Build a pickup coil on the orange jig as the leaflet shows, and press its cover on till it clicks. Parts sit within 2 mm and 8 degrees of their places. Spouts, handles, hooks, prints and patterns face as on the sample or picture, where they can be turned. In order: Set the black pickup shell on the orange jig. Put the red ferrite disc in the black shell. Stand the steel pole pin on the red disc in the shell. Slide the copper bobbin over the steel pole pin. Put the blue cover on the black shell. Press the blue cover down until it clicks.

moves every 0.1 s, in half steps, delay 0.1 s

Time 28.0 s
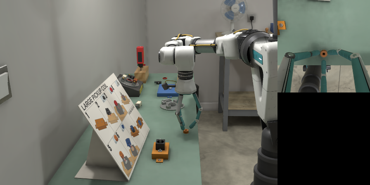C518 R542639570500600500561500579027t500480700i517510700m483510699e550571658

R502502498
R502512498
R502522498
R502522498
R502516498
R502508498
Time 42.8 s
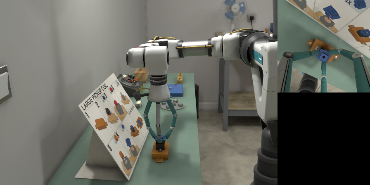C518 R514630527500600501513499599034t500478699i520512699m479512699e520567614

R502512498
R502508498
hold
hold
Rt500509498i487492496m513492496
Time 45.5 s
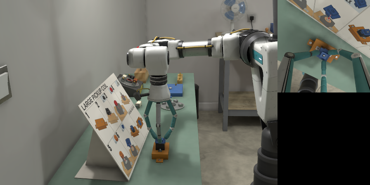C518 R514631527500600500513500599028t500480699i518510699m482510699e520568615

R502520500t500506498i493496497m508495497
R502524498t500508497i490495497m511494496
R502526498t500508497i489494497m513493496
R500528498t500509497i489494497m514492496
R500530500t500510497i488493497m515491496
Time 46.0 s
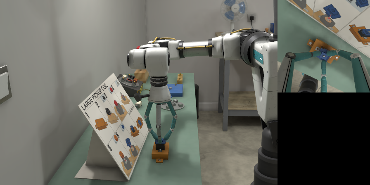C518 R514631527500600500513500599023t500483698i514508697m482511698e520568614

Rt500511497i487493497m517490495
hold
hold
R502516500t500510497i489494497m516491496
R502502498t500500499i498499500m506496498
R502488498t500488501i510506502m494503501
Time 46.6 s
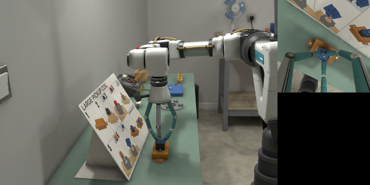C518 R514632527500600500513500599023t500483698i514508697m482511698e520568614

R504470497t500483502i515509503m489507502
R506436497t500485502i516510503m487508502
R510408498i508505501m493504501
R516392497t500499500i502501500e500420500
R524394496e504406499
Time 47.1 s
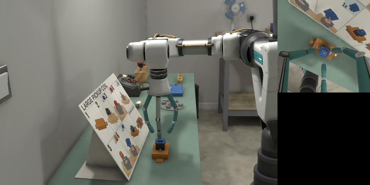C518 R514623527500600500513500599056t500466700i530517700m470517700e520564614

R526416496
R526444496
R518474499
hold
hold
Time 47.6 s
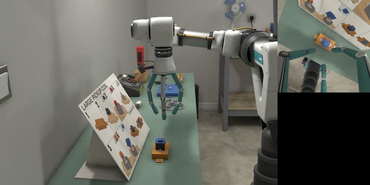C518 R519606527500600500513500599056t500466700i530517700m470517700e520550613

hold
R502498498
hold
hold
hold
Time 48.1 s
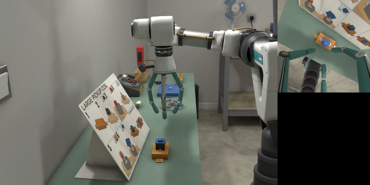C518 R519606527500600500513500599056t500466700i530517700m470517700e520550613

hold
hold
hold
hold
hold
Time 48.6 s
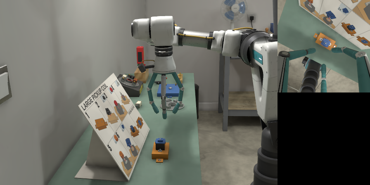C518 R519606527500600500513500599056t500466700i530517700m470517700e520550613

done
